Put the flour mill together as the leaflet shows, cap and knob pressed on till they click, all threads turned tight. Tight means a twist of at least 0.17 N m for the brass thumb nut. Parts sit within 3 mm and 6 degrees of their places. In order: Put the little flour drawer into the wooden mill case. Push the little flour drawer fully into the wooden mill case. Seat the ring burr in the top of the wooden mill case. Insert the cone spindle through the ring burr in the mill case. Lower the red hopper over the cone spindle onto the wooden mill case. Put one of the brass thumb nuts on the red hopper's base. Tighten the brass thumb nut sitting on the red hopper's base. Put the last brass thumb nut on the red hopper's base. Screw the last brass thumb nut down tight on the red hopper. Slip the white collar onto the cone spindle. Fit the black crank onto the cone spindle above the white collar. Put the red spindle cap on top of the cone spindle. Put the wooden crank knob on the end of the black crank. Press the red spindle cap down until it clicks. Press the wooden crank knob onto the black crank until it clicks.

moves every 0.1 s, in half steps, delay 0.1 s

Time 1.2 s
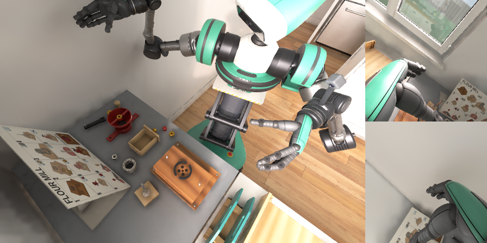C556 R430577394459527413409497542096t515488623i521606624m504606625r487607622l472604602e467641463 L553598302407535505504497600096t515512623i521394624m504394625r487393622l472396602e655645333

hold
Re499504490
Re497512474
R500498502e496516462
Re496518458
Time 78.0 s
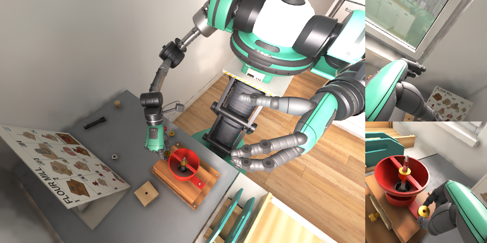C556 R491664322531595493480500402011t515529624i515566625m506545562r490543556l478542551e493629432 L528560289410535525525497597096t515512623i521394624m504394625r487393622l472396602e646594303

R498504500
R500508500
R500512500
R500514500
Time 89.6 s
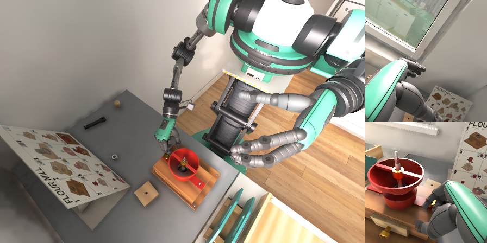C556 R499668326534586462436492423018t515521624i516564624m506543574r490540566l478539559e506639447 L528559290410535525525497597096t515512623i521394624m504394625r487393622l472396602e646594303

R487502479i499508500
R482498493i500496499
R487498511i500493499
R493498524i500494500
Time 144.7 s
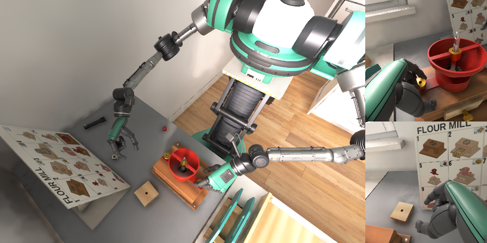C556 R456660321550571450428501431023t515520624i515573625m506543574r490540566l479539560e487624439 L525666302456586526564509577026t515480624i515421626m507456574r490460566l479461560e645608308

L513498523i501511499
L520500507i499499500
L515502489i499494501e512488497
L507502478
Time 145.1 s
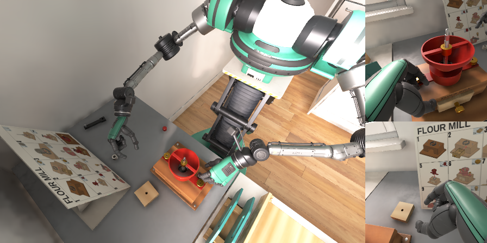C556 R457660321550571449428501431023t515520624i515573625m506543574r490540566l479539560e487624439 L528666306456586526564509577021t515480624i516432625m507456574r490460566l479461560e647609309

L506500472
L512500469i499495500
L518502463i498492501
L520504459i497488501
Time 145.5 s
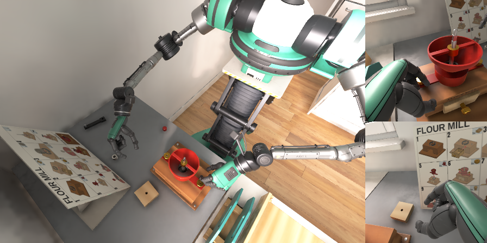C556 R456660322550570449428501431023t515520624i515573625m506543574r490540566l479539560e487624439 L529666302456586527564509576018t515480624i517436624m507456574r490460566l479461560e648607308

L514504455i496484502
L504504458i496480502
L488504473i496480502
L477500491i500497500
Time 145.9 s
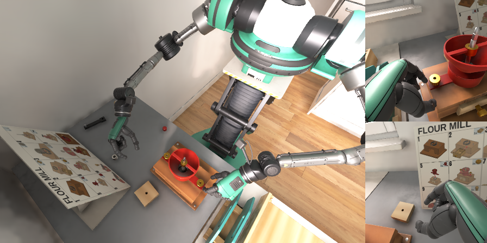C556 R457660321550571449428501431023t515520624i515573625m506543574r490540566l479539560e487624439 L532667294456586526564509577026t515480624i514422625m507456574r490460566l479461560e650604307

L485498511i502506500
L493498524
L494500528i501505500
L488500529
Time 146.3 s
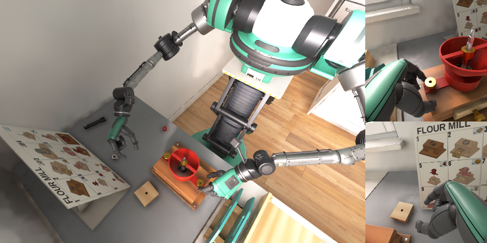C556 R456660321550570449428501431023t515520624i515573625m506543574r490540566l479539560e487624439 L528666296456586526563509577026t515480624i514422626m507456574r490460566l479461560e647605307

L484500535i502508500
L484500539i502512499
L488500543i503516499e490508503
L498500538i502517498e498506502
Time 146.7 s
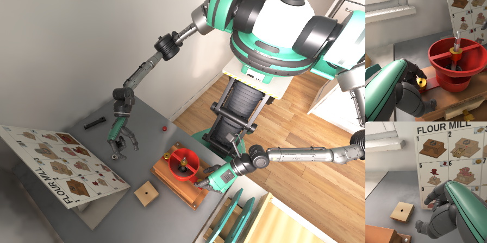C556 R456660321550571450428501431023t515520624i515573625m506543574r490540566l479539560e487624439 L525667302456586526564509577027t515480624i514420626m507456574r490460566l479461560e646608308

L513500523i501511498e510502503
L521500509i500499500
L515500489i499495501
L507500478i499494501
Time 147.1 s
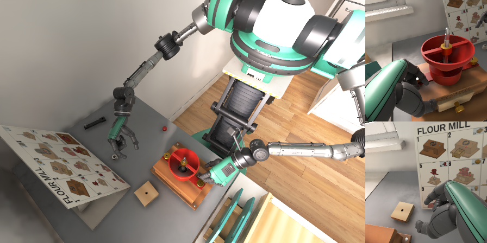C556 R456660321550571449428501431023t515520624i515573625m506543574r490540566l479539560e487624439 L527667306456586526564509577021t515480624i516432624m507456574r490460566l479461560e647609309

L506500472
L512500467i499495501
L518502463i498491501
L520504459i497488502
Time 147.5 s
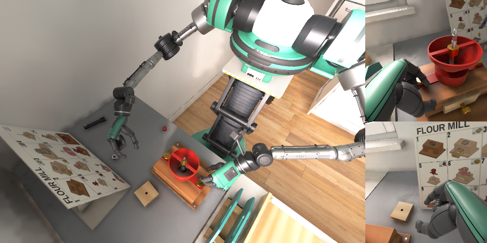C556 R456660322550570449428501431023t515520624i515573625m506543574r490540566l479539560e487624439 L529666302456586527565509576018t515480624i517437624m507456574r490460566l479461560e648607308

L514506455i496484502
L504506458i496480503
L486504473i497480502
L479500491i500498500
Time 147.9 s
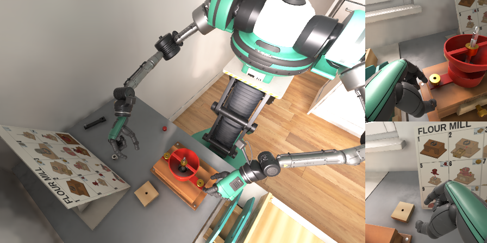C556 R457660321550571449428501431023t515520624i515573625m506543574r490540566l479539560e487624439 L531667294456586526564509577026t515480624i514422626m507456574r490460566l479461560e650604307

L486498499i501506500
hold
Li501505500
hold
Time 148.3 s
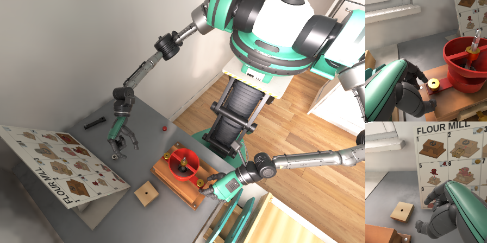C556 R456660321550570449428501431023t515520624i515573625m506543574r490540566l479539560e487624439 L529667293456586526564509577024t515480624i514425626m507456574r490460566l479461560e647605307

hold
hold
L499498512
L497496524
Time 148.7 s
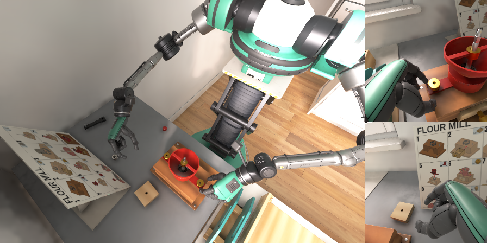C556 R456660321550571449428501431023t515520624i515573625m506543574r490540566l479539560e487624439 L529667293456586526564509577023t515480624i515427626m507456574r490460566l479461560e647605307

L494496528
L488498533500500502500
L482500537500500502500i502506499
L480500541i503511499e486510501
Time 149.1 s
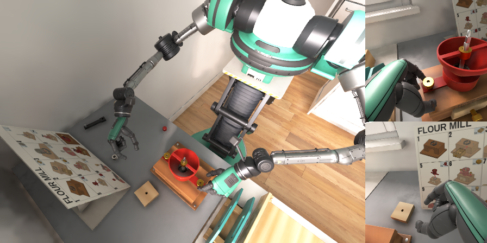C556 R457660321550571450428501431023t515520624i515573625m506543574r490540566l479539560e487624439 L528667297455586525562509578028t515480624i513417626m507456574r490460566l479461560e647607308

L486500545i503515499
L498498538i502517498
L511498523i501512498
L521500509i500500501
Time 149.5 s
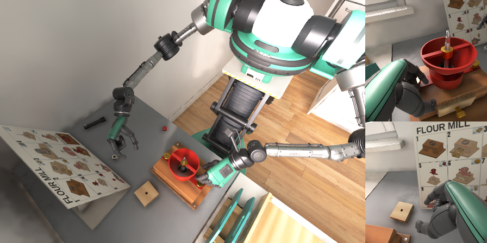C556 R456660321550570449428501431023t515520624i515573625m506543574r490540566l479539560e487624439 L525666306456586526563510577021t515480624i516431624m507456574r490460566l479461560e645609308

L515500489i499495501
L509500473
L508500467i499497500
L516500465i499495501
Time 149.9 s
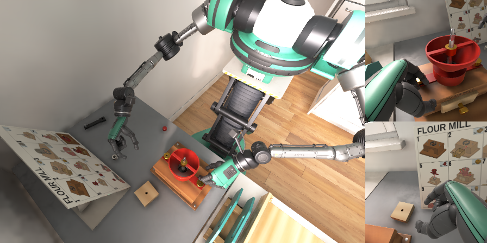C556 R456660321550571449428501431023t515520624i515573625m506543574r490540566l479539560e487624439 L528666303455586526564510577020t515480624i516433624m507456574r490460566l479461560e648608309

L520504459i498491501
L518506455i497487502
L508506456i496482502
L494504460i496479503
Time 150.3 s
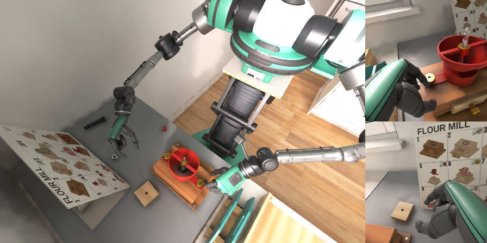C556 R457659321550571449428501431023t515520624i515573625m506543574r490540566l479539560e487624439 L532666297455586526563510577019t515480624i516435624m507456574r490460566l479461560e650606308

L477502479i499491501
L472498498i501503500
L481498517i501507500
L494498528
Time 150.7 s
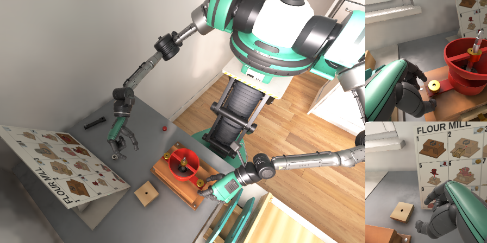C556 R456660321550571449428501431023t515520624i515573625m506543574r490540566l479539560e487624439 L527667293456586526563509577025t515480624i514423626m507456574r490460566l479461560e647605307

L496500534i501503500
L494500534
L490500539i502507499e494506502
L492500540i502512499
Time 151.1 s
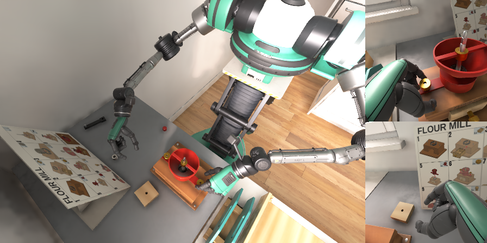C556 R456660321550571450428501431023t515520624i515573625m506543574r490540566l479539560e487624439 L526667299455586525563510577028t515480624i514417626m507456574r490460566l479461560e646608308

L500500540i501514498
L512500535i501513498
L523498519i500502500
L526500503i499497501
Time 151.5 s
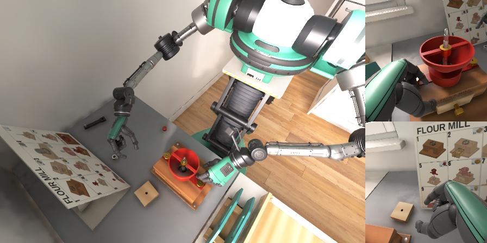C556 R456660321550570449428501431023t515520624i515573625m506543574r490540566l479539560e487624439 L526667307456586526563510577021t515480624i516432624m507456574r490460566l479461560e646609309

L519500485i499496501
L509500473
L504500466i500498500
L504500466
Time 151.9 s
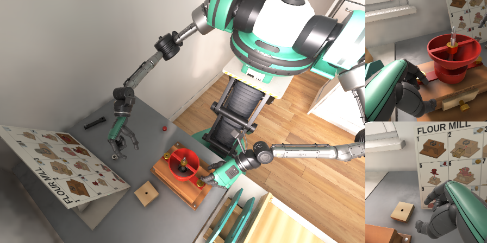C556 R456660321550571449428501431023t515520624i515573625m506543574r490540566l479539560e487624439 L530667303455586526563510577021t515480624i516431625m507456574r490460566l479461560e650608309

L508502460i499492501
L510502457i498488502
L503504454i497484502
L492504458i496480503
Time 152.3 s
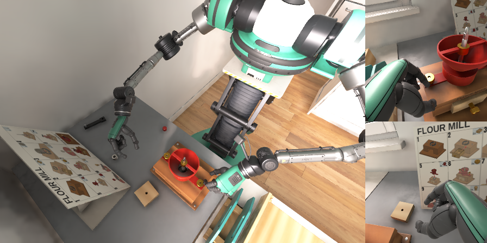C556 R457659322550570449428501431023t515520624i515573625m506543574r490540566l479539560e487624439 L532666297456586526563510577018t515480624i517436624m507456574r490460566l479461560e650606308

L477502479
L474500497i500501500
L481496517i501506499
L492496529
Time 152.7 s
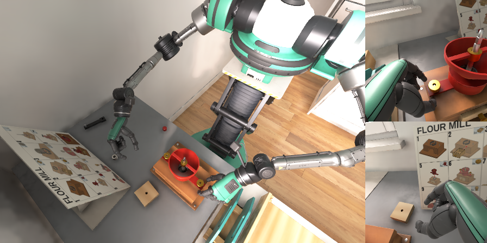C556 R456660321550571449428501431023t515520624i515573625m506543574r490540566l479539560e487624439 L527667293456586526563509577026t515480624i514422626m507456574r490460566l479461560e647605307

L496498534i501503500e498506502
L496500534i501503500
L490500539i502507500
L487500547i503511500
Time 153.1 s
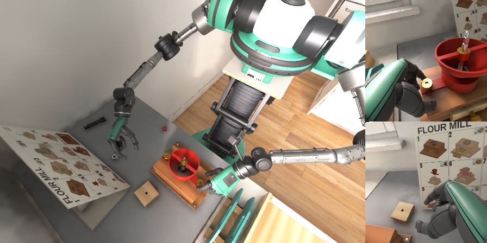C556 R457660320550571450428501431023t515520624i515573625m506543574r490540566l479539560e487624439 L527667298455586525562510578028t515480624i513417625m507456574r490460566l479461560e646607308

L495502548i503515499
L510500539i502517499
L523498519i500506499
L528500500i499498500
